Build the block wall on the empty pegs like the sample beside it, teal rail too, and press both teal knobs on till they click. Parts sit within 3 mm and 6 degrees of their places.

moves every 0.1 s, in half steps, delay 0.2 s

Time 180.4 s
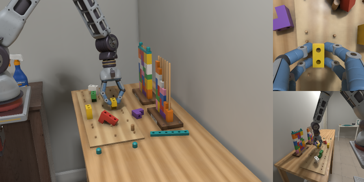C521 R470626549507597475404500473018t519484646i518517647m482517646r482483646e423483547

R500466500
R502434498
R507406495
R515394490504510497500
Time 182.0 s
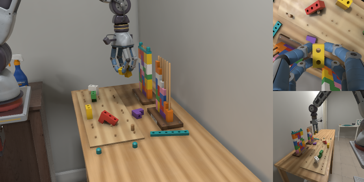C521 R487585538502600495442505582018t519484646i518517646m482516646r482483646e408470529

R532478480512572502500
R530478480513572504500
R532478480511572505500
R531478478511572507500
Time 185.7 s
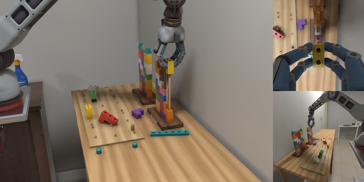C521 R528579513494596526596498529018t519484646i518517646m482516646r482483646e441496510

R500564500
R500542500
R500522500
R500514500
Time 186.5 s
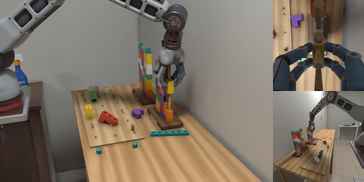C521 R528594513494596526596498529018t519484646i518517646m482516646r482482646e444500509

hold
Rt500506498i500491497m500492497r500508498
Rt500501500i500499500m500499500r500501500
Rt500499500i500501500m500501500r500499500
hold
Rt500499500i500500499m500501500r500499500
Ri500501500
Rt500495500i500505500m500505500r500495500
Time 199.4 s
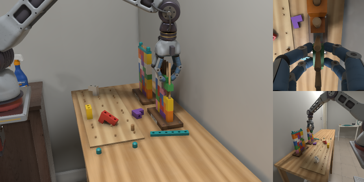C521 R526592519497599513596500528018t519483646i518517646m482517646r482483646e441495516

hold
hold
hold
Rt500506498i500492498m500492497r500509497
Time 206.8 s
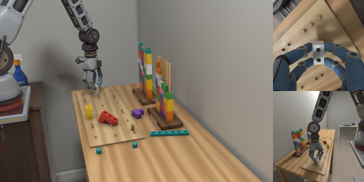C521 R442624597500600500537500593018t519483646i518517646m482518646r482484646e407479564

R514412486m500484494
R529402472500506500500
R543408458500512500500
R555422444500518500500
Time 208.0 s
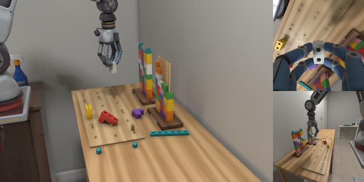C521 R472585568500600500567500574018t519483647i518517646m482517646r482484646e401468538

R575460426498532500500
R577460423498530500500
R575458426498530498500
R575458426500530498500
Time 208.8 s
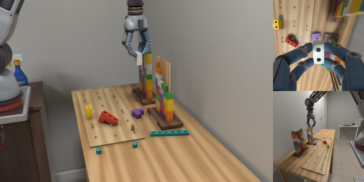C521 R505568536500600500592500538018t519483647i518517646m482517646r482484646e415473527

R575458426498518498500
R575460426498512500500
R577464425
R564480437
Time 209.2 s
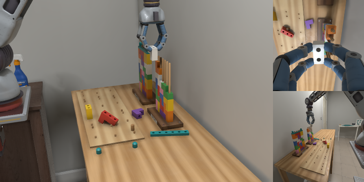C521 R520560521500600500596500527018t519483647i518517646m482517646r482484646e425480522

R545504458
R523518477
hold
R500502498500500498500
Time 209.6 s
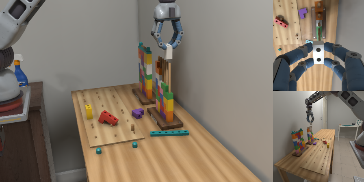C521 R528560513500600500596500527018t519483647i518517646m482517646r482484646e434488518

hold
R500500500
hold
R500502502498500500500
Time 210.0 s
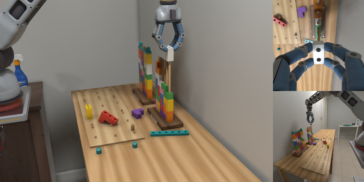C521 R528560513500600500596500527018t519483647i518517646m482517646r482484646e434487518

R500506502494500501500
R500510502
R500512502
R500514500
R500516500
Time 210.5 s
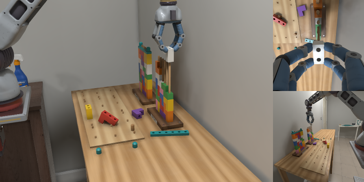C521 R528561513500600497596501527018t519483647i518517646m482517646r482484646e434488518

R500522500
R500528500
R502532500
R500536500
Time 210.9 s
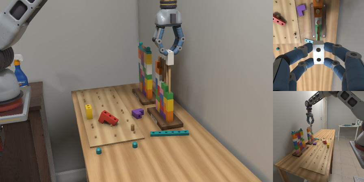C521 R528565513500600497596501527018t519483647i518517646m482517646r482484646e435488518

R500554500500502500500
R500574500
R502586500
R502582500
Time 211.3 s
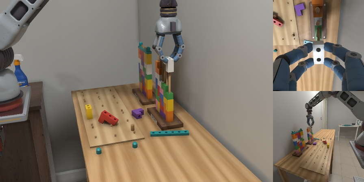C521 R528574513500600497596501527018t519483647i518517646m482517646r482484646e437490518

R500564500
R500540500
R500522500
R500514500
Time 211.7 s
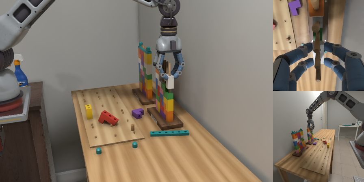C521 R528589513500600497596501527018t519483647i518517646m482517646r482484646e440493518

R500508500
hold
hold
hold
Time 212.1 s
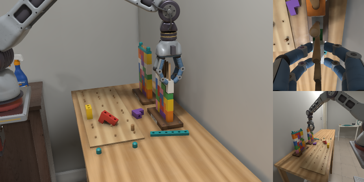C521 R528591513500600497596501527018t519483647i518517646m482517646r482484646e440494518

Rt500509496i500488495m500488496r500512495
Rt500503499i500496499m500496499r500504499
Rt500499500i500501500m500501500r500499500
hold
Rt500499500
Ri500501500m500501500r500499500
Rt500497500i500503500m500503500r500497500
Rt500493500i500507500m500507500r500493500
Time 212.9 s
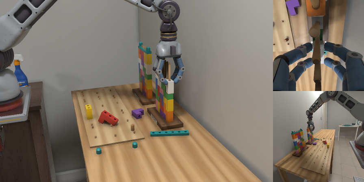C521 R528591513500600497596501527023t519481647i518519647m482520646r482481647e440494518

Rt500491500i500509500m500510500r500490500
Rm500507500
Rr500496500
hold
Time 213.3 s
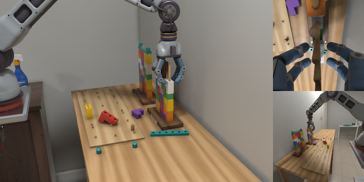C521 R528591513500600497596501527039t519472647i518527647m482528646r482472647e440494518

hold
R500498500
R500494500
R500476500
R500456500
R500424500
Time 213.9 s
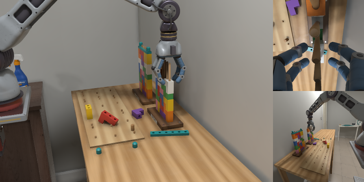C521 R528590513500600497596501527041t519471647i518529647m482529646r482471647e440493518

R500402500
R496388503
R488392504
R465402509
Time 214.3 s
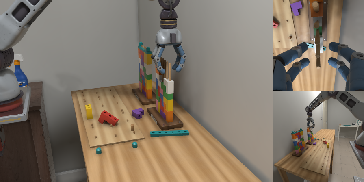C521 R528572513500600497596500527041t519471647i518529647m482529646r482471647e436489518

R441422512
R417466517
R408510520
R406546520502498502500
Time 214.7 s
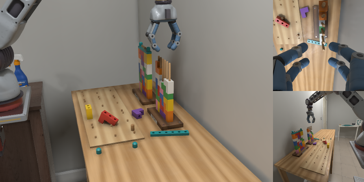C521 R520557515501600497596500527042t519471647i518529647m482529646r482471647e424479519

R410562520
R414570517
R414570519
R416570519
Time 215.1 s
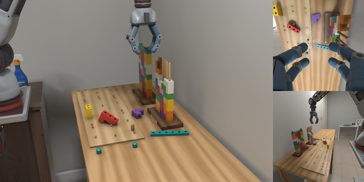C521 R499568519500600498596500528042t519471647i518529647m482529646r482471647e411471521

R414570519
R414570517
R414570517502500502500
R416570519
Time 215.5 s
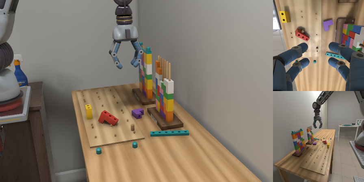C521 R484580523500600498596500528042t519471647i518529647m482529646r482471647e403467522

R416570519
R416570519
R416570517502500500500
R414570519
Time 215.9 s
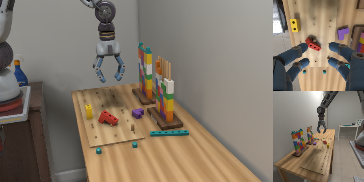C521 R467594526500600499596501528042t519471647i518529647m482529646r482471647e399466523

R418568519
R433554515
R453538510
R474520505
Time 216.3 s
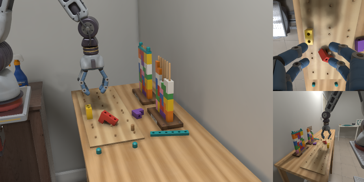C521 R450608530500600500596500528042t519471647i518529647m482529646r482471647e399466525

R490508501
hold
hold
hold
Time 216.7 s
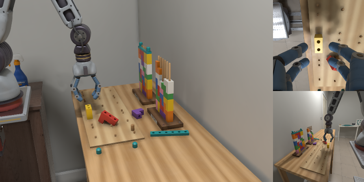C521 R446612531500600500596500528042t519471647i518529647m482529646r482471647e400466525

R500516500t500503500i500497500m500497500r500503500
R502534502500502500500t500504499i500494499m500495499r500506499
R502554502t500502500i500499500m500499500r500502500
R500558500i500499500m500499500
R500548500i500501500
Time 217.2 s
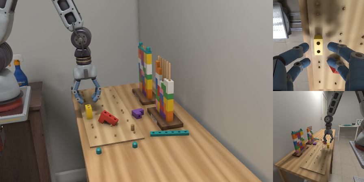C521 R446619531500600500596500527035t519474647i518526646m482526646r482475647e406469526

R500528500
R500512500
hold
hold
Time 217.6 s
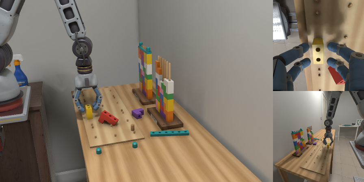C521 R446624531500600500596500527036t519474647i518526646m482526646r482474647e414473527

hold
Rt500504500i500497500m500497500r500504500
Rt500506500i500496500m500496500r500505500
Ri500496501r500505500
Rt500506500i500496501m500496501r500505500
Rt500505500i500495500m500496501r500505500
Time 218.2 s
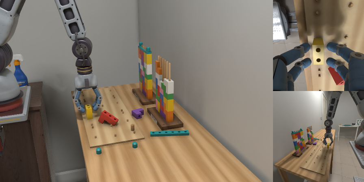C521 R446624531500600500596500527029t519479647i518523646m482523646r482478647e414473527

Rt500505500i500494500m500495500r500505500
Ri500494500m500494500r500505500
Rt500502499i500498499m500498499r500502499
Rt500506497i500492496m500492497r500508497
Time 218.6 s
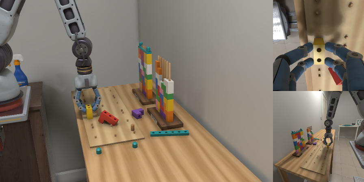C521 R446624531500600500596500527020t519483647i518519648m482519647r482482647e414473527

Rt500511495i500486494m500486494r500514494
Rt500513495i500482493m500483493r500517493
hold
R500488500
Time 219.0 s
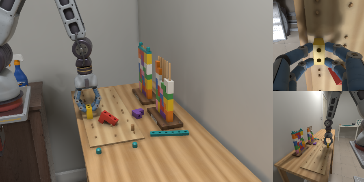C521 R446624531500600500596500527018t519485646i518518646m482518646r482484646e414473527

R502466500
R514440498
R531418494
R553410489
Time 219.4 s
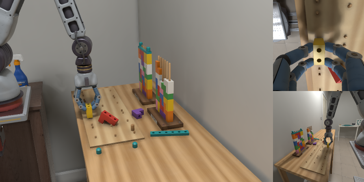C521 R446620531500600500596500527018t519485646i518518646m482518646r482484646e408470526

R569412485
R580422481
R586428481
R590434480
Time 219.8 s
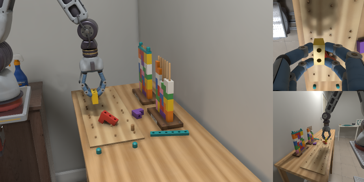C521 R457603529500600500596500527018t519485646i518518646m482518646r482484646e399466524

R592438480
R594438478
R594438480500498498500
R594438480
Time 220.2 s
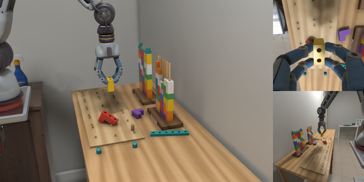C521 R478588524500600500596500527018t519485646i518518646m482518646r482484646e403467522

R592440480
R594440478
R594438480
R594438480
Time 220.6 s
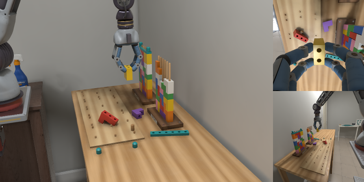C521 R494577520500600500596500528018t519485646i518518646m482518646r482484646e411471521

R592440480
R592440480
R594442480
R583460483
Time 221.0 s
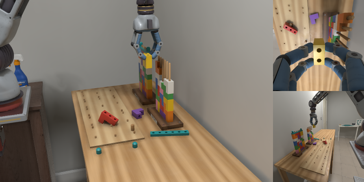C521 R515563516500600500596500528018t519485646i518518646m482518646r482484646e423479519

R559492486
R531510494
R512510496
R502502500
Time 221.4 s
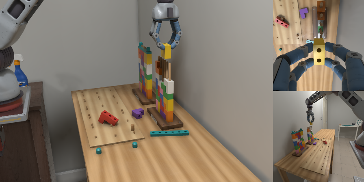C521 R527559513500600500596500528018t519485646i518518646m482518646r482484646e434487518

hold
hold
R500506500500498498500
R500512500500496498500
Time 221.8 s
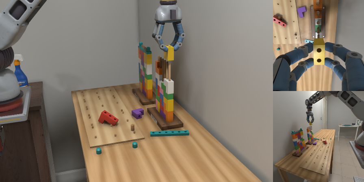C521 R528560513500600500596500528018t519485646i518518646m482518646r482484646e434487518

R498514500
R498514500
R500514500
R502518498
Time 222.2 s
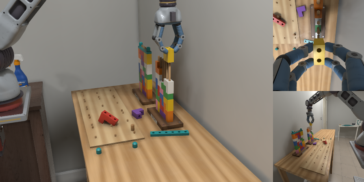C521 R528563513501600500596499529018t519485646i518518646m482518646r482484646e433487518

R500542498
R500566500
R500572500
R500558500
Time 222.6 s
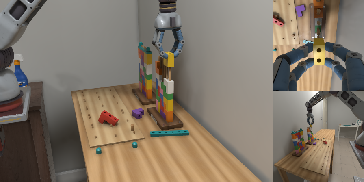C521 R528572513501600500596499529018t519485646i518518646m482518646r482484646e435488517

R500540500
R502526500
R502512500
hold
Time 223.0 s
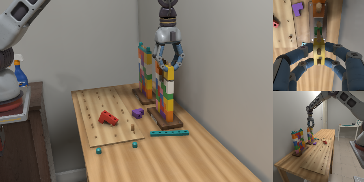C521 R528580513501600500596499529018t519485646i518518646m482518646r482484646e437490517

hold
R500500500
hold
Rt500506498i500491497m500492497r500508497
Rt500499500i500499500m500499500r500501500
Ri500501500m500501500r500499500
hold
Rt500500499i500501500m500501500r500499500
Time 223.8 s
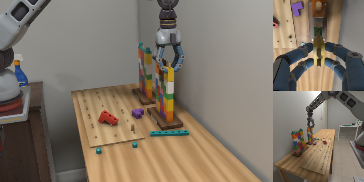C521 R528580513501600500596499529021t519483647i518520647m482519647r482482647e437490517

Rt500499500
Rt500495500i500505500m500504500r500495500
Rt500490500i500508500m500508500r500492500
Rt500489500i500510500m500511500r500489500
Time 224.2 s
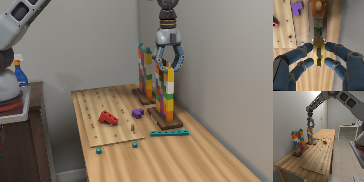C521 R528580513501600500596499529025t519481646i518522647m482521647r482481647e437490517

Rt500489500i500511500m500512500r500489500
Rt500489500i500511500m500512500r500488500
Rt500489500i500512500m500512500r500488500
Rt500492500i500508500m500508500r500491500
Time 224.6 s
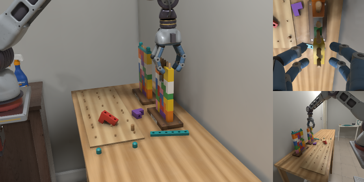C521 R528580513501600500596499529055t519465646i518536647m482536647r482466647e437490517

Rm500504500
hold
hold
hold
R500498500
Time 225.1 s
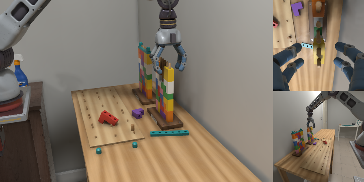C521 R528580513501600500596499529067t519459646i518542647m482541647r482459647e437490517

R500486500
R500464500
R494436501
R485408506500502500500
R460412515503512494500
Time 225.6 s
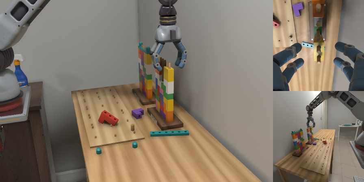C521 R528574513501600500596499529067t519459646i518542647m482541647r482459647e435489517

R429446529510528487500
R410498534516544480500
R412548536521556477500
R423582530527560476500
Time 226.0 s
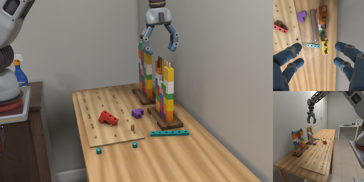C521 R516563518510599504599489512067t519459646i518542647m482541647r482459647e419476519

R437598524533562476500
R450596517534558479500
R461586511532550484500
R471576510530544486500
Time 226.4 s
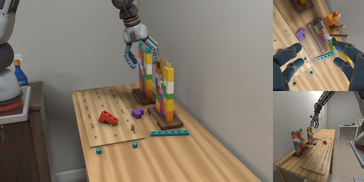C521 R503580523530594516592476468067t519459646i518542647m482541647r482459647e406469518

R477566507526536486500
R480556505523530489500
R484548504521524491500
R487546506521524493500
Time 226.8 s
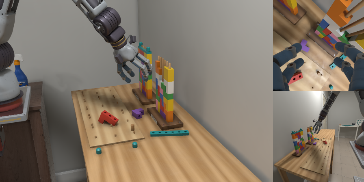C521 R498594525545586524576477439067t519459646i518542647m482541647r482459647e407469517

R487546506521522493500
R485548506521522493500
R483556506523524493500
R479572507529528492500
